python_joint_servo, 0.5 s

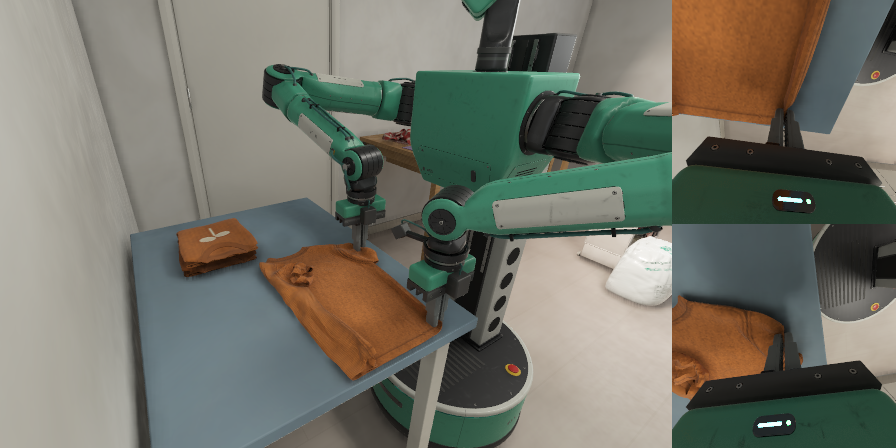R joints 100 18 -112 118 90 -69 14, 422 -10 25, -1 0 -100, -100 9 1, 4. L joints 106 56 -123 125 -94 69 -23, 450 266 19, -2 1 -100, -100 0 2, 3. Torso joints 532. Base. Camera 845 564 433, -47 -76 -44, -85 52 0
right.servo_j([1.739, 0.311, -1.958, 2.061, 1.567, -1.200, 0.239])
right.gripper.move(0.004)
left.servo_j([1.844, 0.984, -2.150, 2.190, -1.637, 1.212, -0.402])
left.gripper.move(0.003)
torso.move(0.532)
base.move(0.000, 0.000, 0.000)

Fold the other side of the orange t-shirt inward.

right.servo_j([1.752, 0.339, -1.902, 1.987, 1.706, -1.251, 0.070])
right.gripper.move(0.005)
left.servo_j([1.860, 0.954, -2.119, 2.117, -1.501, 1.274, -0.482])
left.gripper.move(0.000)
